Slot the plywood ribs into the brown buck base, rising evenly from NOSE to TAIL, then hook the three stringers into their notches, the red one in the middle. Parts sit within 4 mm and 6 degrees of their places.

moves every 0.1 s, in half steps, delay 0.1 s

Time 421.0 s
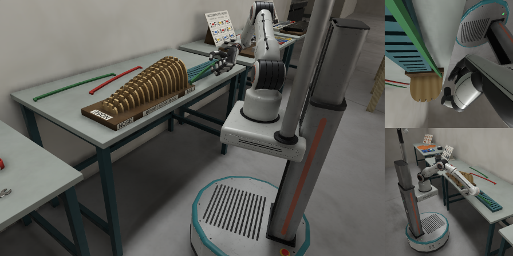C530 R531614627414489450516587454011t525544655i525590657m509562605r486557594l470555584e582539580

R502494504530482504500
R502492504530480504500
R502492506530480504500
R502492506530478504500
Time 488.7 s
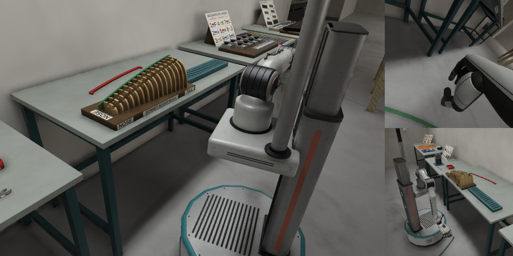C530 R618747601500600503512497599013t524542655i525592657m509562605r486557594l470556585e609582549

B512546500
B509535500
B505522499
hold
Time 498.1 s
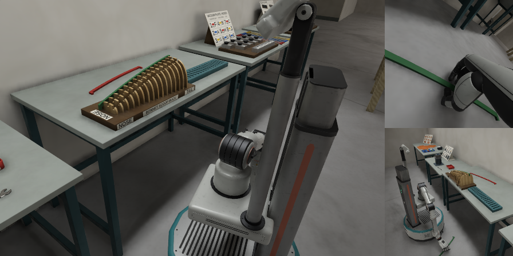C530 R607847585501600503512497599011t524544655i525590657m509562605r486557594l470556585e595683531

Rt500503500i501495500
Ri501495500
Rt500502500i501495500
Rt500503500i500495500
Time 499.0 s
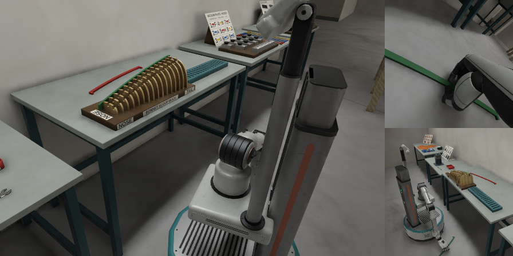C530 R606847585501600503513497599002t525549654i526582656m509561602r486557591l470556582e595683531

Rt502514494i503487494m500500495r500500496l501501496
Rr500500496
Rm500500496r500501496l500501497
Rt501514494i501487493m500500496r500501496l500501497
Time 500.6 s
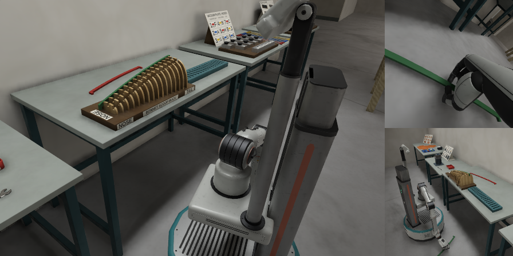C530 R606840585502600503513497599003t524549654i526582656m509564589r485560579l469560572e597676533

R500444500
R500438502
R498440500
R498446500
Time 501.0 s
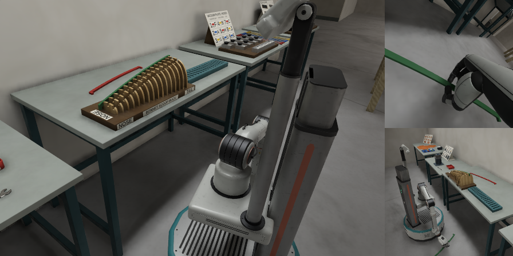C530 R607827585502600503513497599003t524549654i526582656m509564589r485560579l469560572e598664536

R500454500
R500466500
R500474500
R500486500
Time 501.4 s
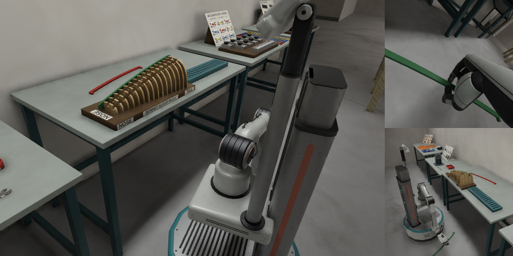C530 R606819585502600503513497599003t524549654i526582656m509564589r485560579l469560572e599654537

R500492502
hold
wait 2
R500496500
R500492500e500494500
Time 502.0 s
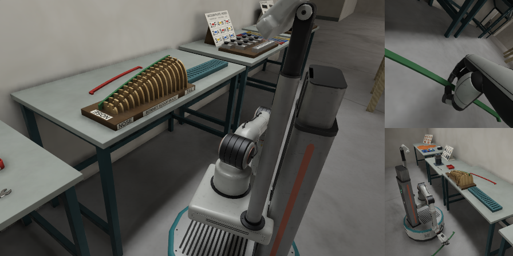C530 R606817585501600503512497599003t524549654i526582656m509564589r485560579l469560572e599652537

R500484500e500486500
R500474500e500476500
R500466500e502466498
R500458500e500460500
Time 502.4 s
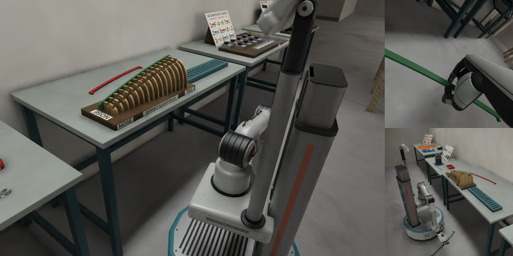C530 R606813585501600503512497599003t524549654i526582656m509564589r485560579l469560572e599646537

R500450500e500452500
R500444500e500446500
R500446500e500448500
R500454500e500456500
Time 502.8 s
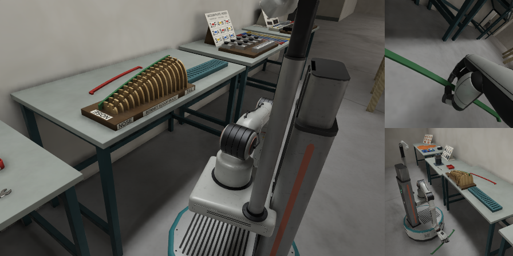C530 R606803585501600503512497599003t524549654i526582656m509564589r485560579l469560572e599638537

R498458498e500460500
R500454500e500456500
R500454500e500456500
R500454500e500456500
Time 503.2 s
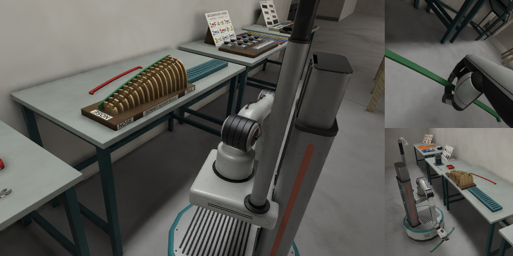C530 R606793585501600503512497599003t524549654i526582656m509564589r485560579l469560572e599628537

R498458500e500460500
R500460500e500462500
R500460500e502464500
R500462500e502464500
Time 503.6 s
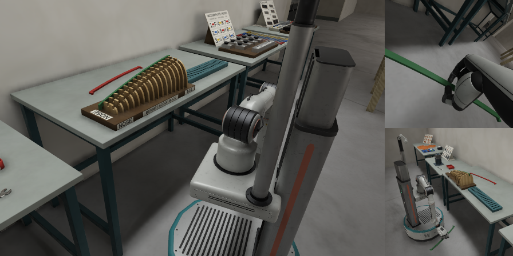C530 R606784585501600503512497599003t524549654i526582656m509564589r485560579l469560572e599619537

R498466498e500468500
R498468498e502470500
R500468500e500470500
R500468500e500470500
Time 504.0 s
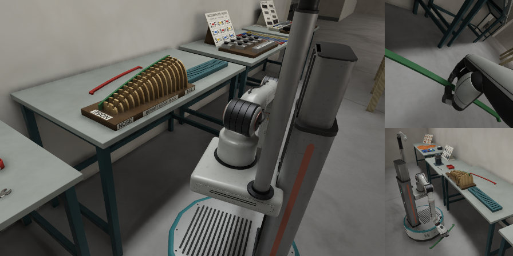C530 R606777585501600503512497599003t524549654i526582656m509564589r485560579l469560572e599611537

R500468500e502470500
R498468500e502470500
R498468500e500470500
R500468500e500470500
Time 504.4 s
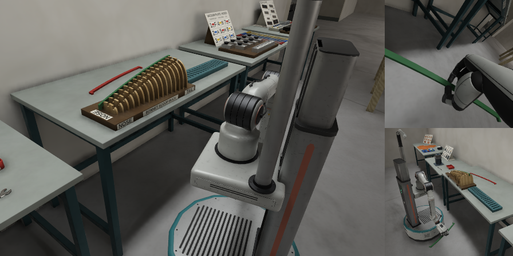C530 R607770585501600503512497599003t524549654i526582656m509564589r485560579l469560572e599604537

R500470498e502472500
R500470498e502472500
R498470500e502470500
R498470500e500472500
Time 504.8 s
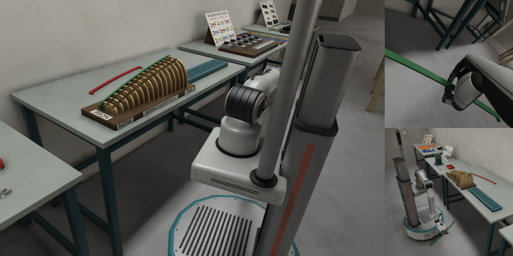C530 R607763585501600503512497599003t524549654i526582656m509564589r485560579l469560572e599598537

R500468500e500470500
R500470500e502472500
R500472500e502474500
R498478498e500480498
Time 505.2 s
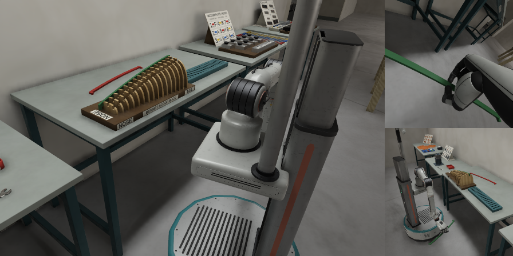C530 R607757585501600503512497599003t524549654i526582656m509564589r485560579l469560572e599592537

R498486500e500490500
hold
hold
R500496498
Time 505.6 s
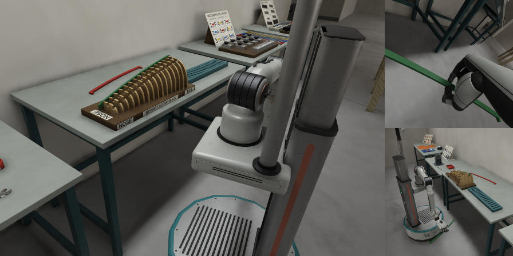C530 R606754585501600503512497599003t524549654i526582656m509564589r485560579l469560572e599589537

hold
hold
R498488500500498500500
R498476500500496500500
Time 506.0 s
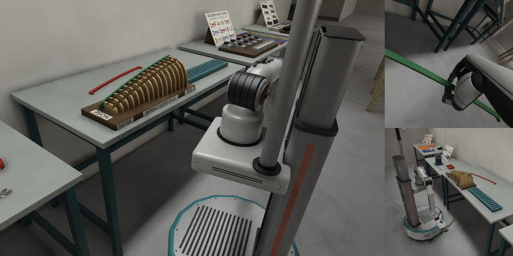C530 R606754585501600503512497599003t524549654i526582656m509564589r485560579l469560572e599588537

R500464500500494500500
R500456500500492500500
R498444500500490500500
R496436500500488500500
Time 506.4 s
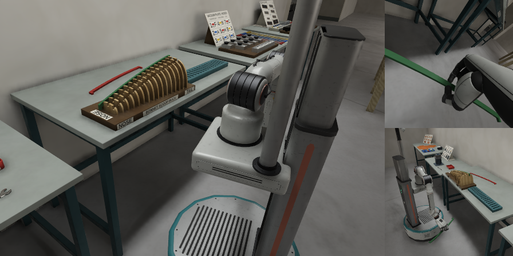C530 R606747585502600503508497600003t524549654i526582656m509564589r485560579l469560572e600582536

R496424500498486500500
R496414500498484502500
R496404502498482502500
R496398500498480502500
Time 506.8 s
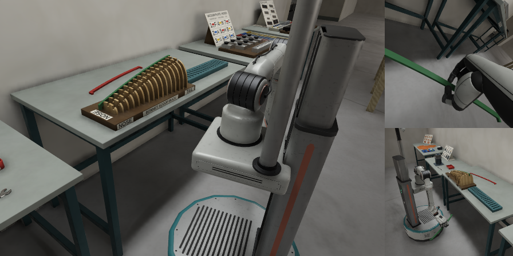C530 R606731585502600503498497600003t524549654i526582656m509564589r485560579l469560572e600567533

R496392500498480502500
R496390500498480502500
R496392500496478502500
R496392500496478502500
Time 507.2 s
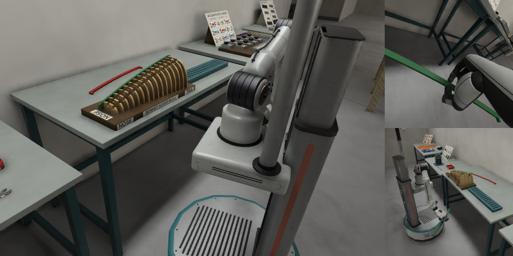C530 R605708586501600504483497598003t524549654i526582656m509564589r485560579l469560572e597546526

R494394502498482502500
R492392504498482502500
R490390509496482500500
R491390513496484500500
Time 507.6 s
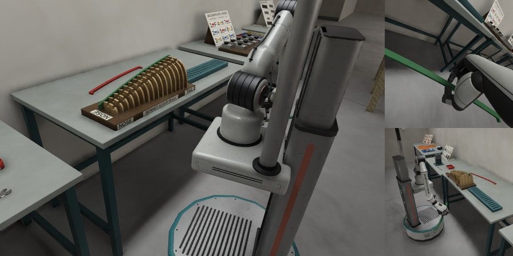C530 R604685586501600503468497595003t524549654i526582656m509564589r485560579l469560572e592529516

R489392515498488502500
R489394517498488502500
R487396519496488502500
R487396523496490502500
